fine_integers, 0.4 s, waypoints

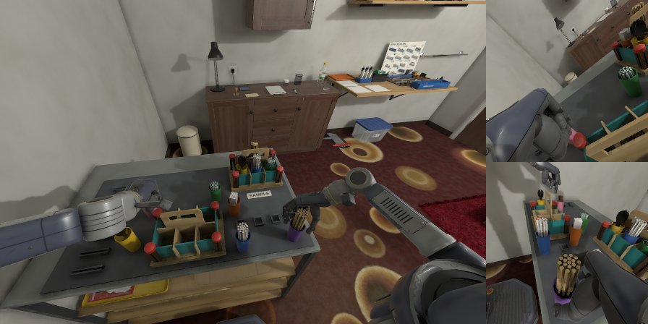R 375 -243 98, -38 32 -87, 65 76 0, 62, tips 15 9 124, 24 85 125, 6 86 125, -10 40 66, -21 40 59. L 492 208 175, 24 1 -97, -97 0 -24, 0, tips 21 -44 80, 17 -48 124, 6 -44 75, -10 -40 66, -22 -38 60. Base. Camera 115 -14 648, 73 -12 -67, -16 -99 0
37550,-24334,9847,-9078,-24793,-2416,6165,1484,860,12431,2391,8499,12515,640,8551,12487,-971,4039,6588,-2112,3950,5906,49192,20791,17487,-20857,20935,-2459,0,2147,-4430,8011,1721,-4767,12446,623,-4361,7454,-962,-4039,6617,-2222,-3844,5958,0,0,0

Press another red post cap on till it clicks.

37628,-24382,9751,-9103,-24877,-2398,6190,1487,846,12430,2389,8519,12515,637,8570,12490,-975,4045,6507,-2086,3952,5907,49108,23161,13325,-20801,20827,-2681,0,2179,-4492,8022,1636,-4846,12477,625,-4378,7450,-982,-3970,6677,-2204,-3838,5997,-1,-10,-4
